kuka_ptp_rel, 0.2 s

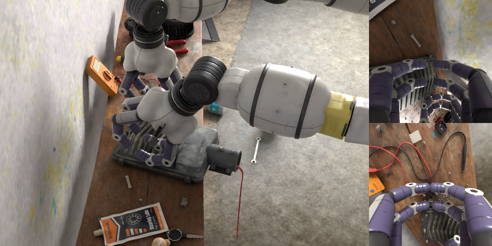R joints 128 16 -99 38 102 -96 -120, 1060 -317 21, 0 0 -100, -79 61 0, 0, tips 29 -13 209, 29 10 209, -29 16 211, -29 -16 211. L joints 129 -7 -105 33 -69 56 0, 1159 -136 63, 46 -37 -80, 63 -50 59, 18, tips 29 22 211, 29 -22 211, -29 -21 210, -29 22 211. Torso joints 32. Camera 1301 827 1035, -21 -70 -68, -95 30 -2

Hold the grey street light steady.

R: PTP_REL {A1 -0.09, A2 -0.51, A3 0.03, A4 -0.91, A5 -0.05, A6 -0.09, A7 -0.39}
R: SET_thumb({thumb_x 0.0, thumb_y 2.1, thumb_z -1.1})
R: SET_index({index_x 0.0, index_y -2.4, index_z -1.6})
R: SET_middle({middle_x 0.0, middle_y -2.5, middle_z -1.5})
R: SET_ring({ring_x 0.0, ring_y 1.1, ring_z -1.0})
L: PTP_REL {A1 -0.10, A2 -0.09, A3 0.03, A4 -0.25, A5 0.02, A6 0.01, A7 -0.17}
